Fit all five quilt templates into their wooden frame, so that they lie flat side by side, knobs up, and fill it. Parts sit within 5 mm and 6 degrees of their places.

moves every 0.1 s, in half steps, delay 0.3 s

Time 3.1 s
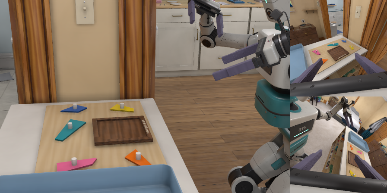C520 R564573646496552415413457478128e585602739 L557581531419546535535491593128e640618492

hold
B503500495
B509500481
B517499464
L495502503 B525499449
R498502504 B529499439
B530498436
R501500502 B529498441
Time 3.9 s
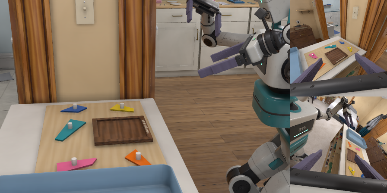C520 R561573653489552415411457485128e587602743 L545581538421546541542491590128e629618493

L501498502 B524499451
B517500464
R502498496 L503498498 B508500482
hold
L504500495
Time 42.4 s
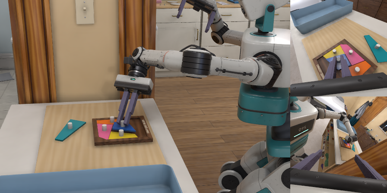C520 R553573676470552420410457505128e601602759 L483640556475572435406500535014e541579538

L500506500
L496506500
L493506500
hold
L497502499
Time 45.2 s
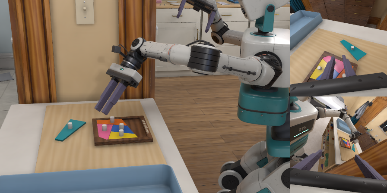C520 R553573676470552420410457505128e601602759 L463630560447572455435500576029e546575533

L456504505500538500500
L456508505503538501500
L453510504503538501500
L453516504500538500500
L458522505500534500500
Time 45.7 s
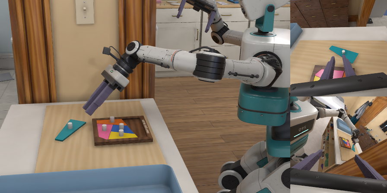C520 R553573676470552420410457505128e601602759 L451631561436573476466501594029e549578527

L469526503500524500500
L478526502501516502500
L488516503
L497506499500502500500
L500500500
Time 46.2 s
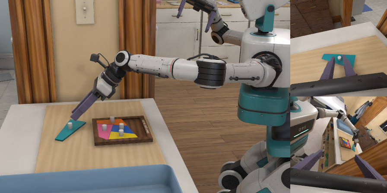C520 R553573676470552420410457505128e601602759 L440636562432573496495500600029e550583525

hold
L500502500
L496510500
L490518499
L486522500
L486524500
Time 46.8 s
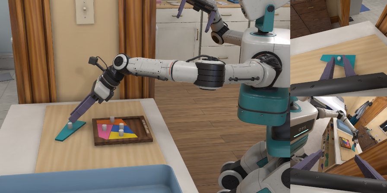C520 R553573676470552420410457505128e601602759 L439638562432573498497500600029e549584525

L488522500
L490516499
hold
hold
hold
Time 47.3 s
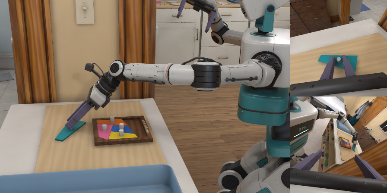C520 R553573676470552420410457505128e601602759 L436644562432573498497500600029e547586527

hold
L500500500500500500470
hold
hold
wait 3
L500496500
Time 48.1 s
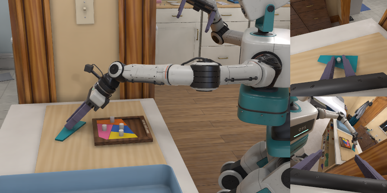C520 R553573676470552420410457505128e601602759 L435644562432573498497500600017e547586528

L500482500
L504462500501498502500
L523448499499492503500
L548446500499486503500
L572460501499480503500e529478474
L588476500499476503500
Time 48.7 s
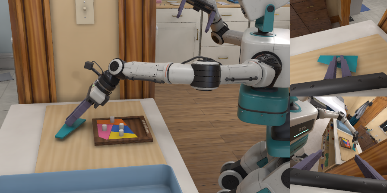C520 R553573676470552420410457505128e601602759 L436640562432573498496500600015e547585527

L594484499498472504500
L597488499497472502500
L599494498497472502500
L599502498499470503500
L600510500499470503500
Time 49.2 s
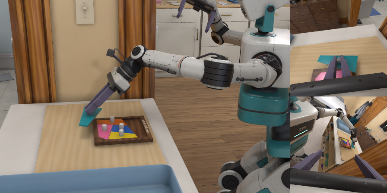C520 R553573676470552420410457505128e601602758 L455630563430570484477500597015e555582520

L598514501497474502500e498490504
L588520500496478500500
L574524500497482499500
L549534499499488498500
L524534501
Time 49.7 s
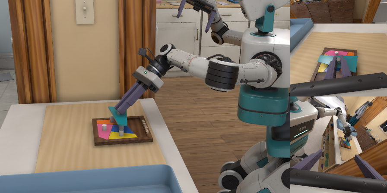C520 R553573676470552420410457505128e601602758 L482631563434567466454500589015e557581518

L508522502
L503508501
hold
hold
L500510500500498500500
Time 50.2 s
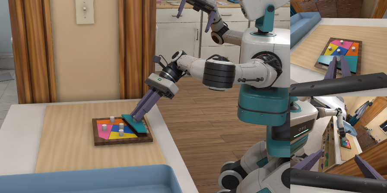C520 R553573676470552420410457505128e601602759 L493638563437566459446501584015e555582520

L500518500
L502512503
L503504505
L502502503504500495500
L501506502507500493500
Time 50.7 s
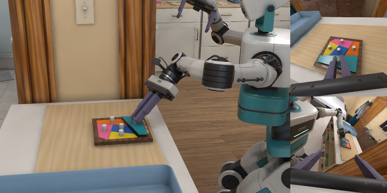C520 R553573676470552420410457505128e601602759 L493640563438566458445501584015e555583520

L500506500509500492500
L499506498508500490500
L499506498
L499504498
L499502498
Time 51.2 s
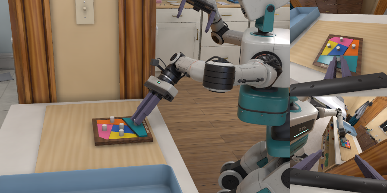C520 R553573676470552420410457505128e601602759 L493641564441571461446500584015e556583519

hold
hold
L500500500500500500515
hold
hold
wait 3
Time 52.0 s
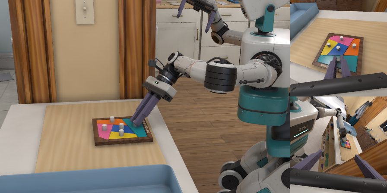C520 R553573676470552420410457505128e601602759 L493642563443573463445500584015e556584518

L500496500
L505480504
L509456506
L502432506e505470504
L489416505
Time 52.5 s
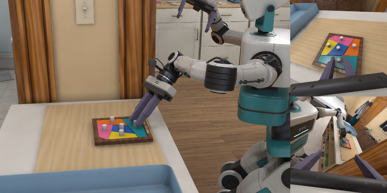C520 R553573676470552420410457505128e601602759 L493641563443573463445500584030e557584518

L477412501
L469420496
L470436493
L478456495
L489478498
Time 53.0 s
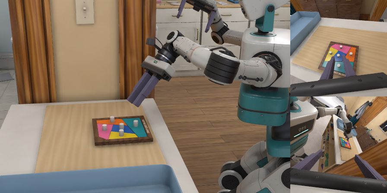C520 R553573676470552420410457505128e601602759 L491621564443573463445500584030e557577520

hold
hold
hold
hold
hold
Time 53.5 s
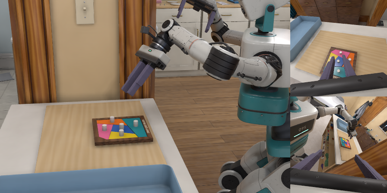C520 R553573676470552420410457505128e601602759 L487613564443573463445500584030e557574521

hold
hold
hold
hold
hold
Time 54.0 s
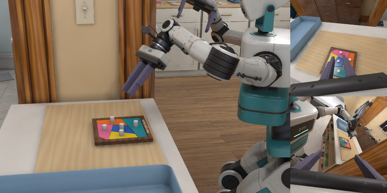C520 R553573676470552420410457505128e601602759 L487613564443573463445500584030e557574521

done
